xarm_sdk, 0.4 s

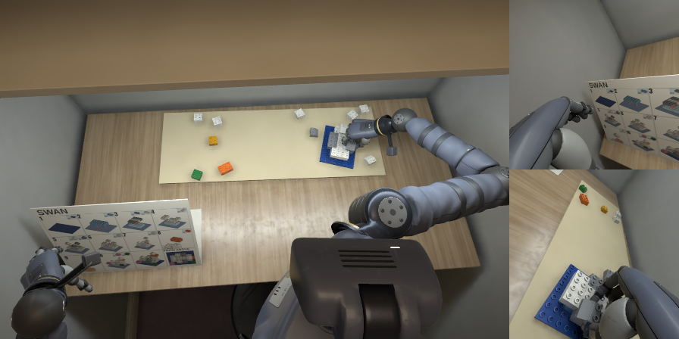R 240 -542 72, 0 -1 -100, 88 48 -1, 15, tips 14 25 124, 15 66 125, 6 45 62, -10 43 56, -22 42 51. L 501 315 340, 0 0 -100, -100 0 0, 96, tips 15 12 123, 21 -106 124, 4 -106 125, -13 -107 122, -28 -104 102. Camera 167 85 1098, 24 -29 -93, -74 -68 2
right.set_servo_cartesian([240.1, -541.9, 71.8, -179.4, 0.6, 118.5])
right.set_gripper_position(133)
right.move_thumb(13.7, 25.2, 124.1)
right.move_index(14.9, 65.7, 124.9)
right.move_middle(6.4, 44.8, 62.4)
right.move_ring(-10.1, 43.4, 55.5)
right.move_little(-22.0, 42.3, 50.6)
left.set_servo_cartesian([501.5, 315.2, 339.9, -180.0, -0.1, -90.0])
left.set_gripper_position(850)
left.move_thumb(15.0, 12.0, 123.1)
left.move_index(21.1, -105.6, 124.2)
left.move_middle(4.0, -106.2, 125.3)
left.move_ring(-12.6, -106.9, 121.5)
left.move_little(-28.2, -104.4, 102.2)

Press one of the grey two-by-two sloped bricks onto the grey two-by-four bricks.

right.set_servo_cartesian([240.5, -542.2, 72.5, -179.3, 0.3, 118.6])
right.set_gripper_position(147)
right.move_thumb(13.7, 23.3, 124.2)
right.move_index(14.7, 67.5, 125.0)
right.move_middle(6.4, 45.0, 63.1)
right.move_ring(-10.2, 43.7, 55.4)
right.move_little(-21.6, 42.3, 50.5)
left.set_servo_cartesian([502.6, 314.0, 340.0, -180.0, 0.0, -90.0])
